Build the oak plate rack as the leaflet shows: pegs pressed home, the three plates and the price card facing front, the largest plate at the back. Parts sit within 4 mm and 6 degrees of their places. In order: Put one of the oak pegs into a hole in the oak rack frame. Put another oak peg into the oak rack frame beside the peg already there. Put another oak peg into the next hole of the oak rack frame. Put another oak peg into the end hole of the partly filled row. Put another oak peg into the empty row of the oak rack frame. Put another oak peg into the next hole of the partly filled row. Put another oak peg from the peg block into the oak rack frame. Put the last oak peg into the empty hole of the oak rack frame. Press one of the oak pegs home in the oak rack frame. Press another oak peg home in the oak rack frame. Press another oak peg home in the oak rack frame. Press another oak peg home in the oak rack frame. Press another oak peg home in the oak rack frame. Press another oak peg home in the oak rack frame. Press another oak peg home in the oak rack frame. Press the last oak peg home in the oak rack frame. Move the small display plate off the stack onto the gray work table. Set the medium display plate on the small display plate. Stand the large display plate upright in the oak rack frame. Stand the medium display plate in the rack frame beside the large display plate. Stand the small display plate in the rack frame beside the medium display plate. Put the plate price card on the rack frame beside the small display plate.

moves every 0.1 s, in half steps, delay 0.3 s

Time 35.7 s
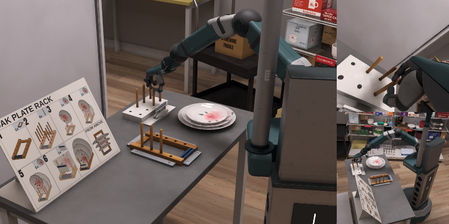C527 R489714718494600506429491570004t518533606i518560608m506543574e569619644

Ri501495500
R501494498t500501499i500499499
R501476498t500505499i500498498m500500499
R501456498t501507498i501497497m500500497
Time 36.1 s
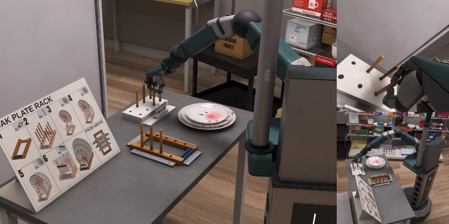C527 R489714718494600506429491570004t517530606i519554608m506543574e569619644

R502438494t501507498i501496498
R504434479500498500500i501495498m500500497
R510448442500494500500i500494497m500500497
R516466403500490500500t500504498m500500497
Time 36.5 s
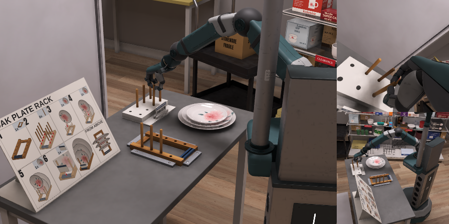C527 R489708717494600506429491570000t518533606i519554607m506543572e571615642

R521476382498488499500m500500497
R521484375498486499500
R520490372498484499500m500500497
R521492370498484499500
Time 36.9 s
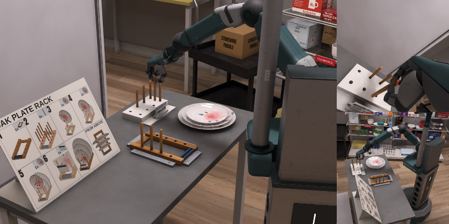C527 R492698702493600506425491566000t518534606i519554608m506544569e578602631

R521496370498482499500
R519500369500480500500m500500497
R518502368498480499500
R518504368498478499500
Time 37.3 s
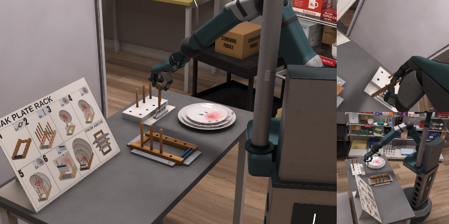C527 R497695675493600505418491556000t518534606i519554608m506544566e586592617

R519510369498476499500m500501499
R518514371498476499500
R516518378498476499500
R513520393498478499500
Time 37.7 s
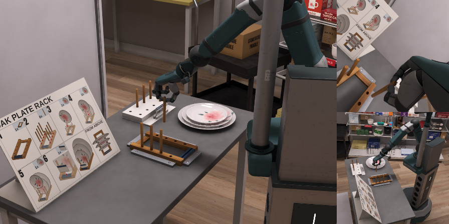C527 R501696647492600504410491542000t518534606i519554608m506544563e593587607

R510524420497484501500
R505526448497490501500
R500518474
R499506490
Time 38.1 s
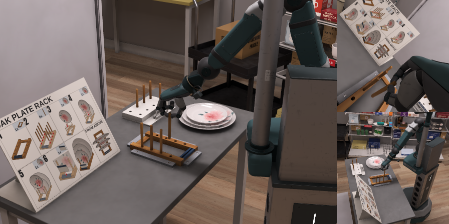C527 R505700624492600503404491527000t518534606i519554608m506545563e596585601

hold
hold
hold
hold
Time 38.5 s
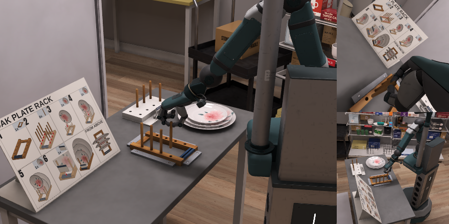C527 R506703619492600502403491524000t518534606i519554608m506545563e594586601

R501520498
R501538498
R498534499
R500524500
R503516499
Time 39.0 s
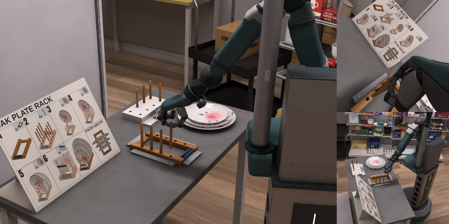C527 R506706619492600502403492524000t518534606i519554608m506545563e591587602

R502514501
R500516500
R500516500
R500512500
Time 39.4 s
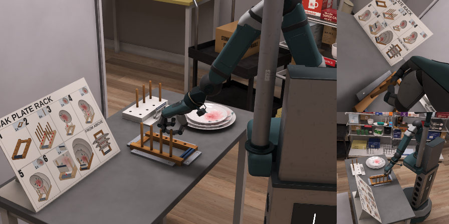C527 R506711619492600502403492524000t518534606i519554608m506545563e587588603

hold
hold
hold
R503500499t499502498i501495497
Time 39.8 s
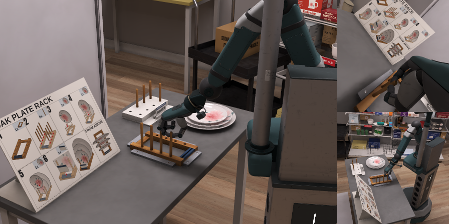C527 R506714619492600502403492524000t518534606i519554608m506545563e585589603

Rt500501499i501498499
R503500499t500499500i500501500
R503498499t500496501i499503500
R502488501t500494502i499505500
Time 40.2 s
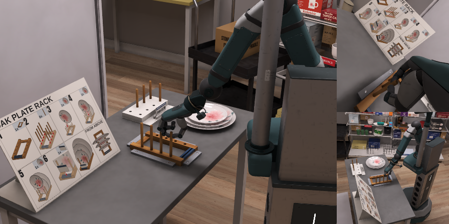C527 R506713619492600502403492524000t518534606i519554608m506545563e585589603

R500476500t500491501i499512499m500499505
R500462500t500496500i499509500m500498507
R500454507500502500500t500500499m500498508
R497464541500510500500i500501500m500500506
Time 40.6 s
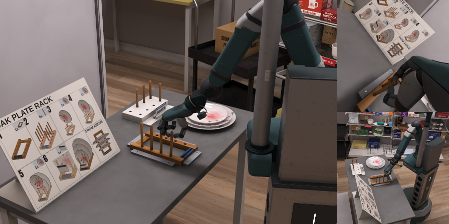C527 R506712619492600502403492524007t518530607i518558608m506545563e588588603

R491478578499520502500m500501505
R489490608497526501500
R489498625497528501500
R490502632497530501500
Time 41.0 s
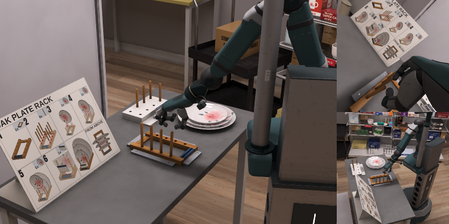C527 R506704625491600502405491529011t518528607i518566608m506543572e593586603

R491504633497528501500
R491502633499526502500
R491502633499526502500
R491502633499524502500
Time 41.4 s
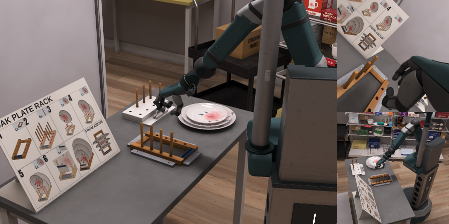C527 R503703651492600501413492549011t518528607i518566608m506544574e587590612

R493502634499522502500
R493502634501522503500
R491504633501520503500
R492504632499520502500
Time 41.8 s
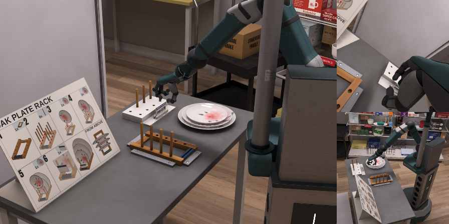C527 R500703679491600501424493565011t518528607i518566608m506544574e582596624

R492502629499518502500
R492502622501516503500
R493506608501514503500
R497516577501510503500
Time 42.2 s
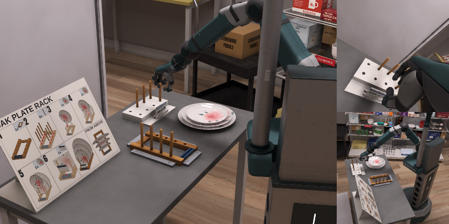C527 R497704707490600500435493576011t518528607i518566608m506544574e577607638

R498524547501506503500
R500518522
hold
hold
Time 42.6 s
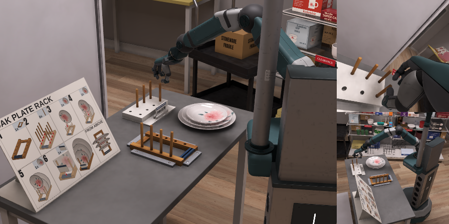C527 R496706726489599500442493581011t518528607i518566608m506544574e574617647

hold
R500514500t500504500i500495500
R500526500
R500528500t500504500
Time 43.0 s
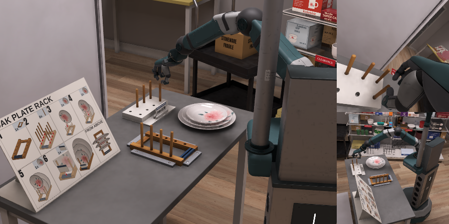C527 R496708728489599501442493581011t518528607i518566608m506544574e573618647

R500522500i501495500
R500512500t500502500i501495500
Rt500502500i501495500
R500502500t500503500i500495500
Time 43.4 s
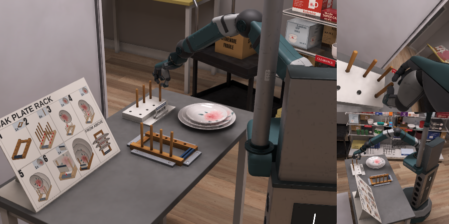C527 R496713728489599501442493581005t518532607i518561608m506544574e572620649

Rt500503500i500495500
Rt500500499i500499499
R500496500t500501498i500498498m500500498
R500476500t501504497i501496497m500500497
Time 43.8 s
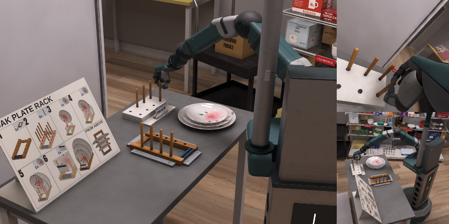C527 R495714728488599501442492581000t518534607i519556608m506544574e572621649

R499452497
R492436490500498500500t501506498i501494498m500500497
R481438478500494500500m500500497
R454460446500488500500t500506498m500500497
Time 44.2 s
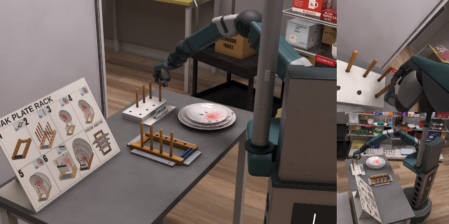C527 R495709728488599501442492581000t518535606i519555607m506544571e573618647

R436484412500484500500m500500497
R442498388498480499500m500500497
R458500374500480500500
R479498369500482500500m500500497
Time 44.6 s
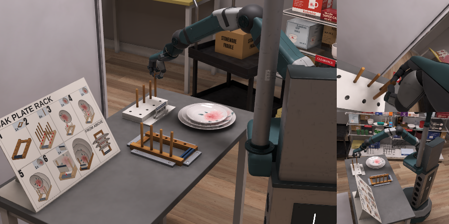C527 R487700717488599500436492576000t518535606i519555608m507544568e572613641

R496500365500482500500
R514500366500484500500
R529500368498484499500m500501498
R542500379498486499500
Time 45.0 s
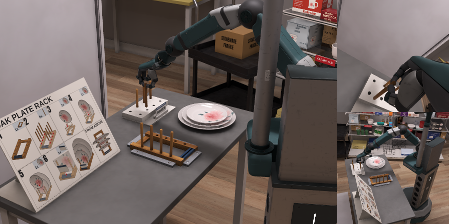C527 R482700689488599499426492566000t518535606i519555608m507544565e573604629

R546502394498488499500
R536512423498492499500
R522520452498494499500
R508516477
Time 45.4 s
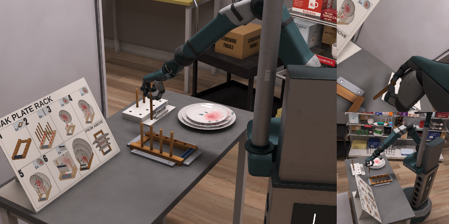C527 R490700663489599498419492558000t518535606i519555608m507545563e581594617

hold
hold
R501500498
R500504500
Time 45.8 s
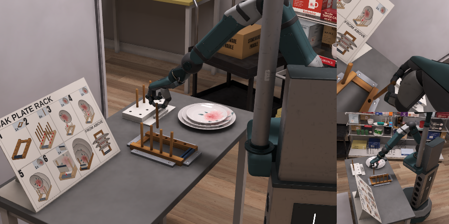C527 R493703657489599497417492556000t518535606i519555608m507545563e582593615

R498518499
R497532501
R497532501
R500524500
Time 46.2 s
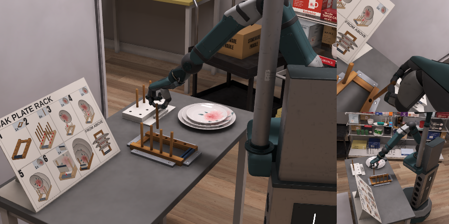C527 R493705657489599497417493556000t518535606i519555608m507545563e581594615

R501518498
R500514500
R500516500
R500516500
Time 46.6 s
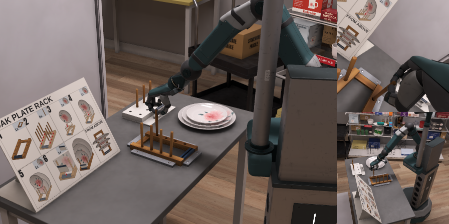C527 R493710657489599497417493556000t518535606i519555608m507545563e578596617

R503512499
hold
R500504500
Ri501494496
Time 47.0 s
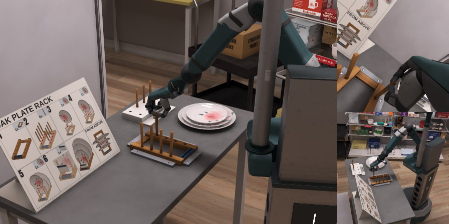C527 R493713657489599497417493556000t518535606i519555608m507545563e576597618

Rt500504498i501495497
Rt500501499i500498499
R503502499t500499500i500501500
Rt500496501i500503500
R503498499t500494501i499505500
R503488499t500491501i499511499m500499505
R501474498t500496500i499509500m500498507
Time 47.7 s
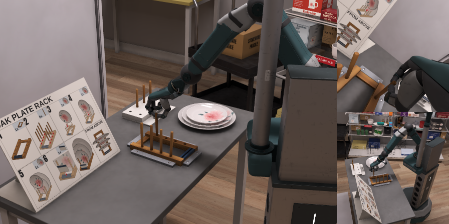C527 R493713656489599497417493556001t518534606i519556608m507545563e576597618

R499460502t500499500i499505500m500499509
R495454516503500499500
R482468553507500497500m500501504
R465486592511498495500m500500503
